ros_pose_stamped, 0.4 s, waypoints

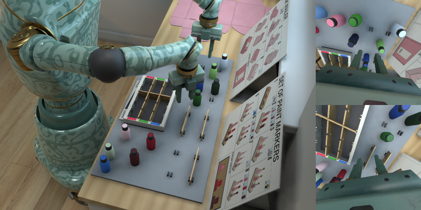R 570 -97 113, -1 1 -100, 81 59 0, 36. L 590 147 123, 0 -20 -98, 100 0 0, 36. Base. Camera 718 -927 983, -19 65 -74, 96 28 -1
right_pose: {position: {x: 0.5700, y: -0.0975, z: 0.1133}, orientation: {x: -0.452, y: -0.892, z: -0.003, w: 0.005}}
right_gripper: {position: 0.0360}
left_pose: {position: {x: 0.5901, y: 0.1471, z: 0.1228}, orientation: {x: 0.702, y: 0.704, z: -0.071, w: 0.073}}
left_gripper: {position: 0.0360}
base: {forward: 0.0000, left: 0.0000, turn_left: 0.000}

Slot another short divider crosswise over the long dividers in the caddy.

right_pose: {position: {x: 0.6310, y: -0.1200, z: 0.1131}, orientation: {x: -0.635, y: -0.773, z: -0.001, w: 0.002}}
left_pose: {position: {x: 0.5900, y: 0.1470, z: 0.1228}, orientation: {x: 0.703, y: 0.704, z: -0.071, w: 0.073}}
base: {forward: 0.0001, left: 0.0000, turn_left: 0.000}
